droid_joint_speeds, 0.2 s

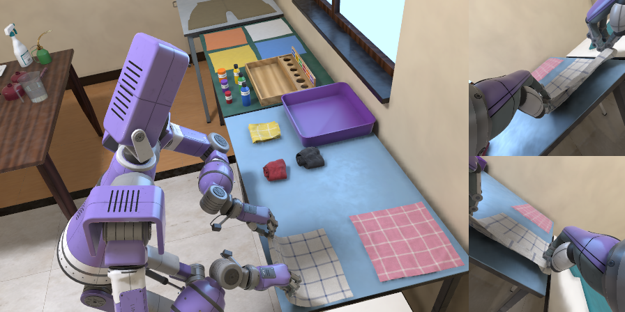R joints 16 49 -15 137 8 -60 43, 428 -211 833, 27 3 -96, 96 9 28, 0, tips 10 54 119, 21 48 125, 4 67 124, -12 55 122. L joints 70 28 -85 130 -9 -93 78, 407 -17 830, 27 -5 -96, -95 16 -28, 0, tips 17 -44 122, 22 -57 126, 4 -54 124, -12 -50 122. Torso joints 405. Base. Camera 367 -804 1876, -2 75 -66, 99 -9 -13

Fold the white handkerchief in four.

[0.65, -0.02, -0.18, -0.12, 0.51, -0.48, -0.19, 1.00, 0.000, 0.000, 0.000, 0.000, 0.000, 0.000, 0.000, 0.000, 0.000, 0.000, 0.000, 0.000, 0.15, -0.04, 0.28, -0.09, 0.50, -0.02, -0.17, 1.00, 0.000, 0.000, 0.000, 0.000, 0.000, 0.000, 0.000, 0.000, 0.000, 0.000, 0.000, 0.000, 0.000, 0.000, 0.000, 0.00]
